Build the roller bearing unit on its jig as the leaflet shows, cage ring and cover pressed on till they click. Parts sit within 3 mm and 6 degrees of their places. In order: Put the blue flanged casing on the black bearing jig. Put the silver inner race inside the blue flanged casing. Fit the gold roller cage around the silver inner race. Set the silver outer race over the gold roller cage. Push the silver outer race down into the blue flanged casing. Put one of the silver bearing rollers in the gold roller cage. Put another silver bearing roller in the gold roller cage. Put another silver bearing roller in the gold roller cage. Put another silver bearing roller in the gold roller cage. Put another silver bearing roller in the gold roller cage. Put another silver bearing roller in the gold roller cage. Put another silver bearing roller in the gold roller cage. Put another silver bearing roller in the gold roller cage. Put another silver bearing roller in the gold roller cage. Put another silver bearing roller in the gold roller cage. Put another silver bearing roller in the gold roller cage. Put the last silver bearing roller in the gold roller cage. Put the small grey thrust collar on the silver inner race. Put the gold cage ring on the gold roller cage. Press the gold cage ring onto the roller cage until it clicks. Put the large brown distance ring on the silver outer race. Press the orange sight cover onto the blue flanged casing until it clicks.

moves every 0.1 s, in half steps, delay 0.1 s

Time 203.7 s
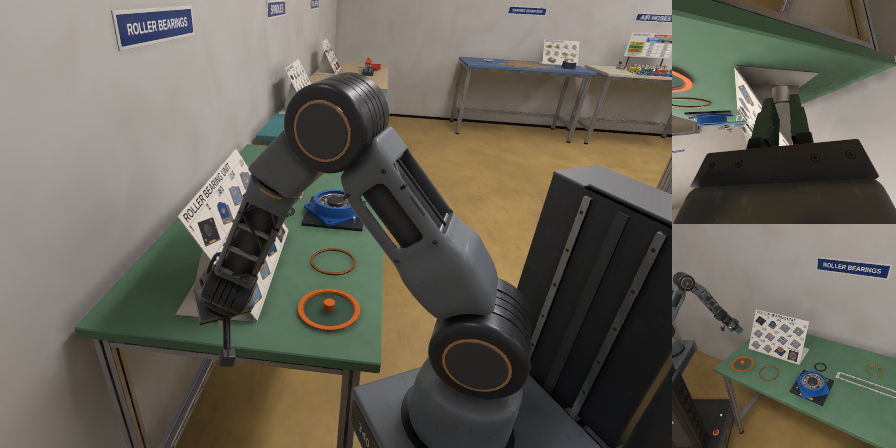C529 R447642411470577557411500454017e503532367

B475499550
R500500500500498500500 B471499555
R500500500 B468498561
B465498568
R501498497 B462498572
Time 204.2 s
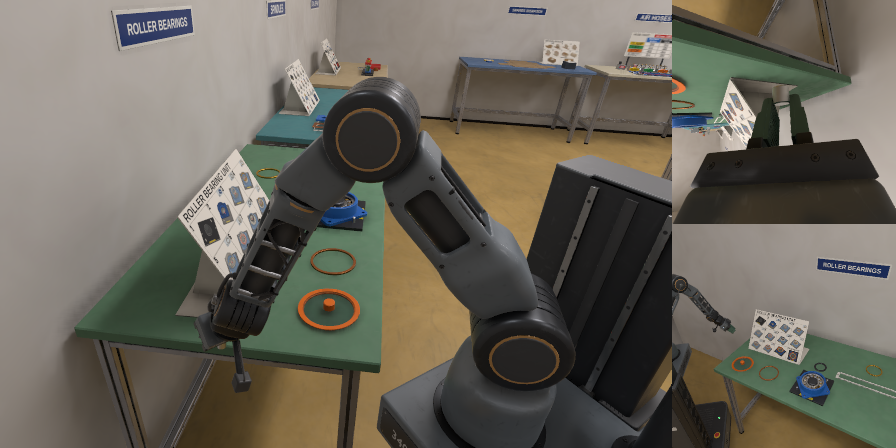C529 R451642393458577549424500435017e515532361

B460497575
B458497581
B457497582
B456497583
B456496586
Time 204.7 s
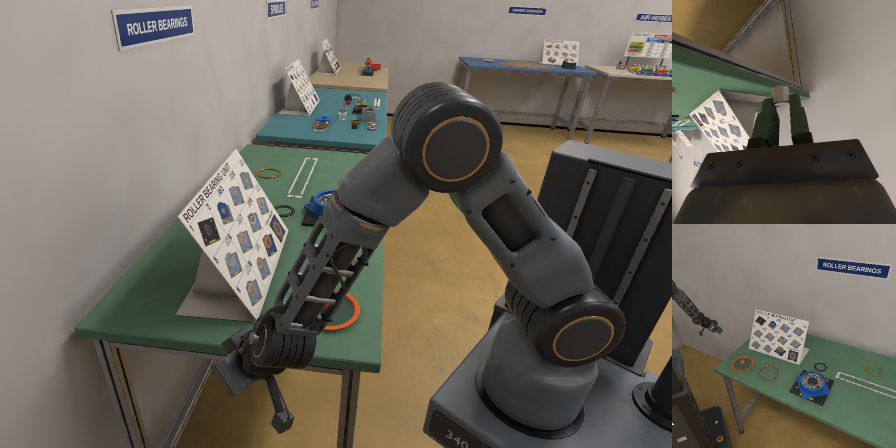C529 R463642372447577536443500418017e534532359

B456496586
B456496583
B457497579
B458497578
B460497576
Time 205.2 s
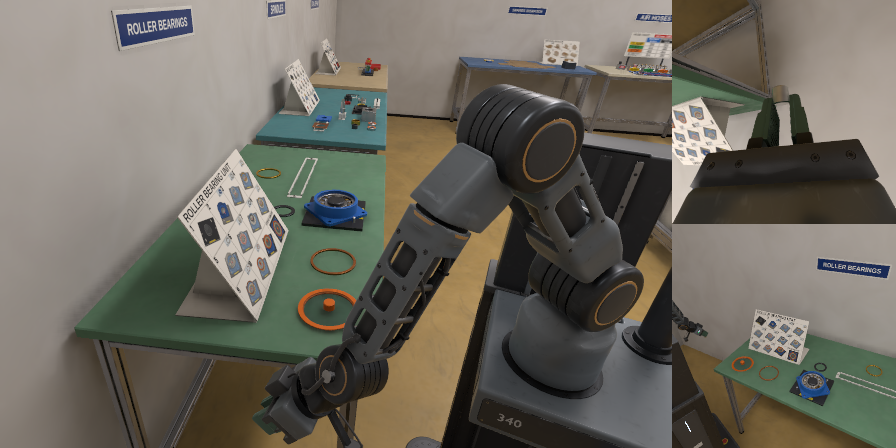C529 R482642353438577518471500404017e554532362

B463497572
B465497566
B468498561
R499500502 B471498554
B475498547
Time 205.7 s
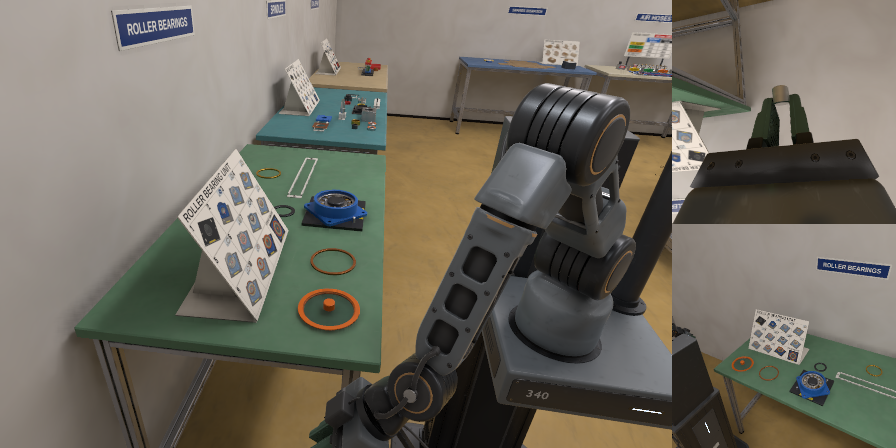C529 R501642342436576502496500400017e568532368

B478499540
B483499531
B487499524
R498500499 B492499518
R499500502 B496499510
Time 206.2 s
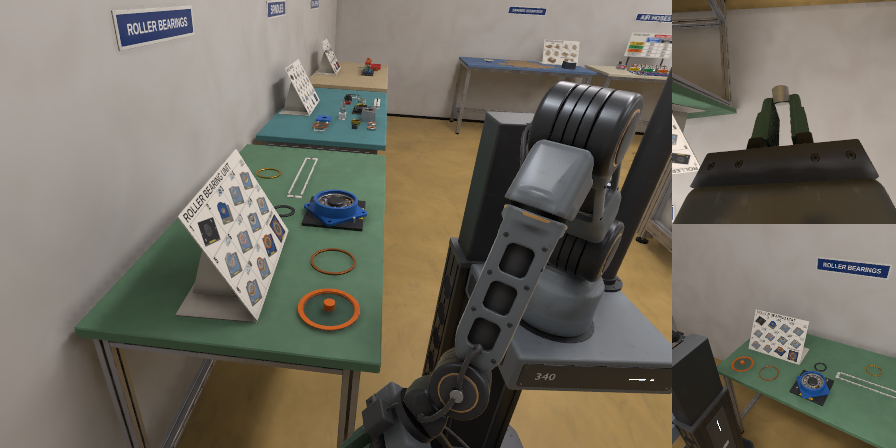C529 R511642339436577494509500400017e574532372

hold
hold
hold
B499500500
B496500500
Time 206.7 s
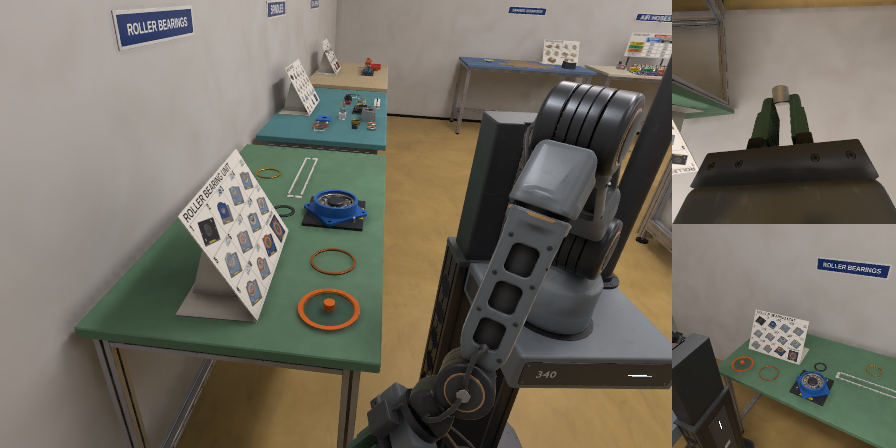C529 R512642339436577494510500400017e574532373

B491500500
B485500500
B478500499
B472500498
B466500497
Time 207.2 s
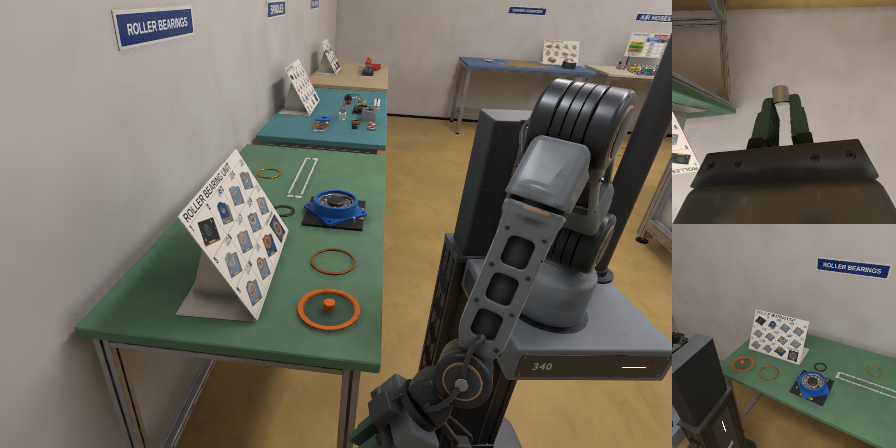C529 R512642347436577493510500401017e574532382

B461500497
B456501498
B451501498
B446501500
B442500502
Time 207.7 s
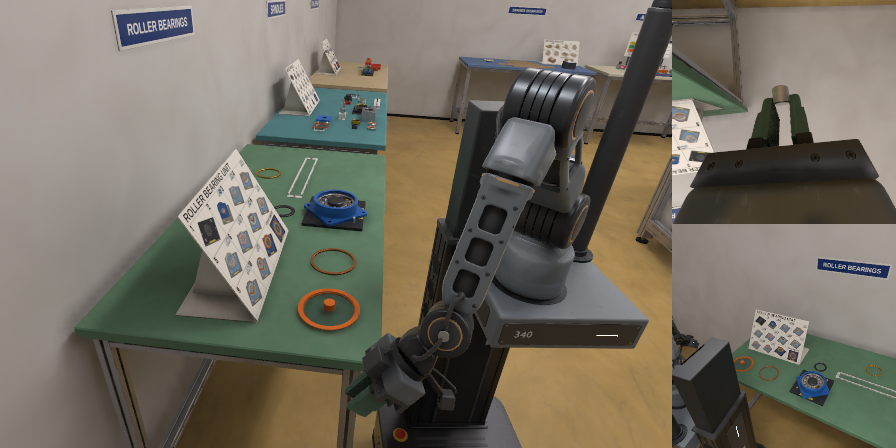C529 R512642368436577493510500401017e573532406

B438500502
B435500502
B431501502
B429500503
B427500504
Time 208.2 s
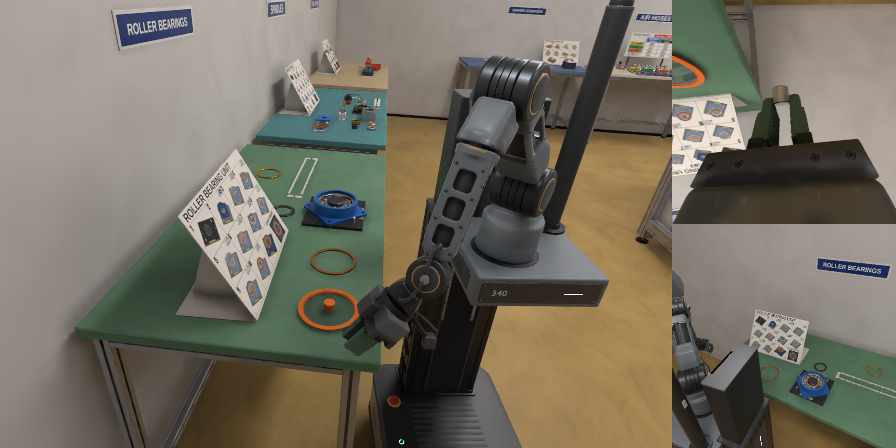C529 R511642402436577493511500401017e573532440

B425500504
B425500502
B424500503
B425500503
B425500503
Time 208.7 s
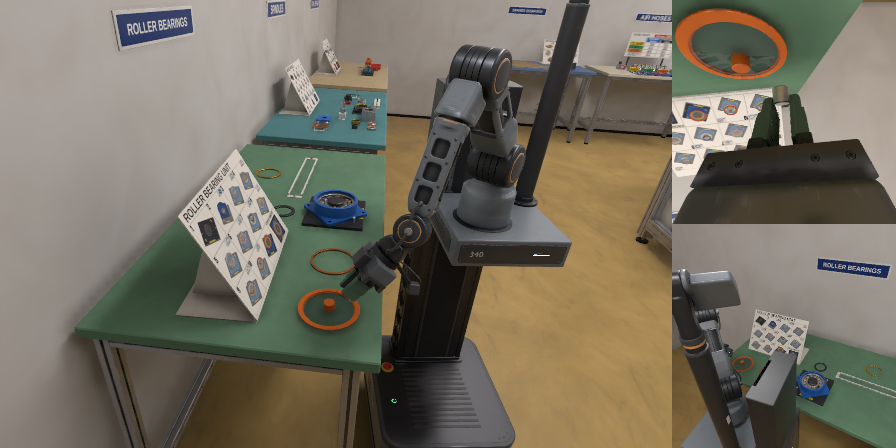C529 R511642445436577492512500401017e572532480

B426500503
B428500503
B430500503
B431500503
B434500503
